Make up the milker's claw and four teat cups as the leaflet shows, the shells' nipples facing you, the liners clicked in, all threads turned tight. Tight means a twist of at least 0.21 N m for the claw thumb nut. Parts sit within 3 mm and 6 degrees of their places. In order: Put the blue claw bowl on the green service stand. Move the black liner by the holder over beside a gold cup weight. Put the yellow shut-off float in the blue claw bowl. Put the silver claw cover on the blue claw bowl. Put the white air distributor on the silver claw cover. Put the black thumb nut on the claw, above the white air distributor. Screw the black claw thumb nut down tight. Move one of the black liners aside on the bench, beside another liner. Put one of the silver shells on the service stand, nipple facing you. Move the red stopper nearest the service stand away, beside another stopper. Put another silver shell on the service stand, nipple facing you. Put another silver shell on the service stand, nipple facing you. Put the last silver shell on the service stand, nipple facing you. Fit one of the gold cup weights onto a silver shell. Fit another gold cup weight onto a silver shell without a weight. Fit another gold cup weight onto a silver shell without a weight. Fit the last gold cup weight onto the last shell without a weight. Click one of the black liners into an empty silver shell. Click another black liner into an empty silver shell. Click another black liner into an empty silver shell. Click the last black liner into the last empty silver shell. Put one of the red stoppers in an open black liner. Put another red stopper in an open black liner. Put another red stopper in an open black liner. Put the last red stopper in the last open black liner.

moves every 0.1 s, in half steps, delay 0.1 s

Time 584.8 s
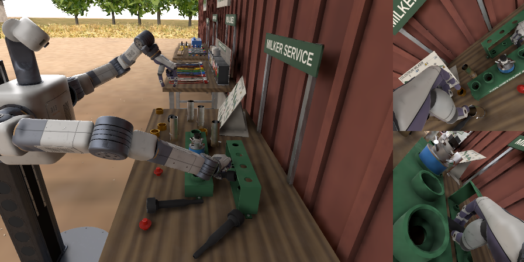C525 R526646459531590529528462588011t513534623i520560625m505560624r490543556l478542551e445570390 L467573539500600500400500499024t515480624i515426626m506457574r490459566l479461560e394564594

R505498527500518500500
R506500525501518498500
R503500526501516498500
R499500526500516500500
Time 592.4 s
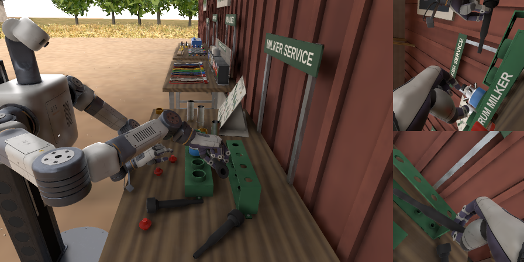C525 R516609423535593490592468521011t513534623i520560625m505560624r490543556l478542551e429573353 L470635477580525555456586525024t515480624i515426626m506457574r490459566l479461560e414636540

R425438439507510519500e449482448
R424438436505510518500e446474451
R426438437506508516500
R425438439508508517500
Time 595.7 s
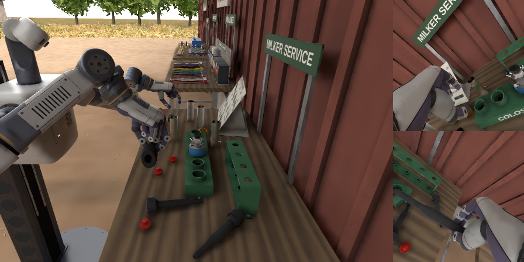C525 R471573387501600500600499502011t513534623i520560625m505560624r490543556l478542551e398562329 L473592531539592511409540490024t515480624i515426626m506457574r490459566l479461560e403611580

L479420536490514550500e526386521
L482436525494512541500e520412509
R500500500502500501500 L489456515496510527500e515440500
L494476508498506514500e506468501
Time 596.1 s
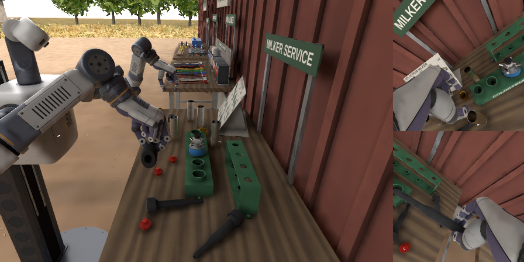C525 R471573387501600500600499502011t513534623i520560625m505560624r490543556l478542551e398562329 L468576538507600501400507497024t515480624i515426626m506457574r490459566l479461560e409589585

Rt504532485i501480491
hold
Ri499482492
Ri496488495m500483491
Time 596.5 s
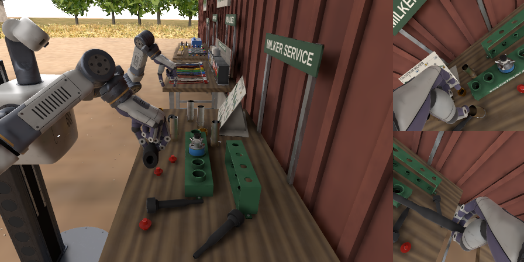C525 R471573387501600500600499502011t512533623i525558624m505561624r490543556l478542551e398562329 L467573539500600500400500499024t515480624i515426626m506457574r490459566l479461560e409585585

B500499501
Rt507533484i498486494 B500490508
B500476520
B500461532
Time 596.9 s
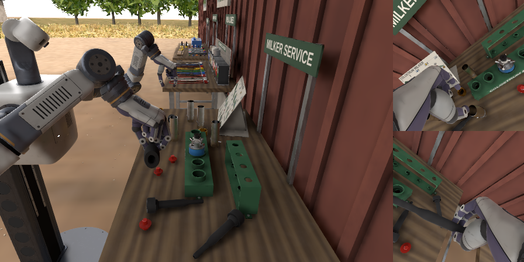C525 R472573387501600500600499503011t512533623i524559624m505561624r490543556l478542551e399562328 L467574540500600500400500498024t515480624i515426626m506457574r490459566l479461560e408585584

Ri496487495 B499451540
B497446544
B495446543
Rt507532485i497485493 B494452539
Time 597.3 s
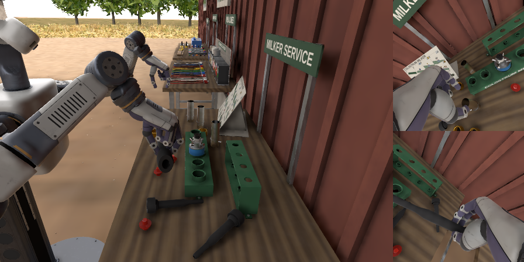C525 R480573381501600501599499514011t513533623i524559625m505561624r490543556l478542551e415562315 L457573532500600500401500487024t515480624i515426626m506457574r490459566l479461560e394585571

B495464530
B496478519
hold
hold
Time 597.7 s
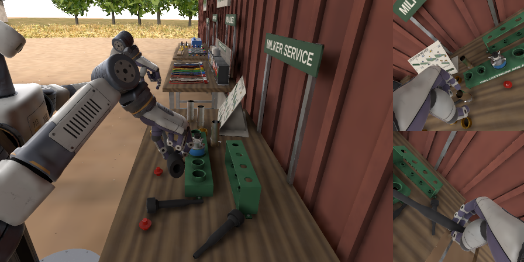C525 R485573377501600501597499523011t514533623i524560624m505560624r490543556l478542551e426562305 L448573525500600500403500478024t515480624i515426626m506457574r490459566l479461560e382585558

hold
hold
hold
hold
